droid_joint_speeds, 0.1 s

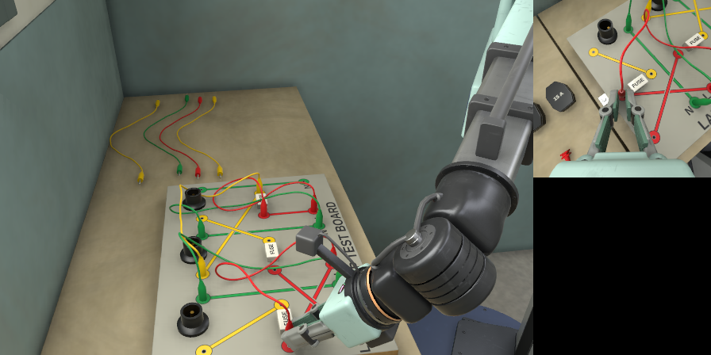R joints -83 73 77 78 -42 -74 97, 273 580 34, 65 -2 -76, -3 -100 0, 10. Torso joints 706. Base. Camera 119 967 528, 38 -76 -53, -90 -44 -2

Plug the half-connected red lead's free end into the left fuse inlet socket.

[0.00, 0.00, 0.000, 0.000, 0.00, 0.00, 0.00, 1.00, 0.000, 0.000, 0.000, 0.00]
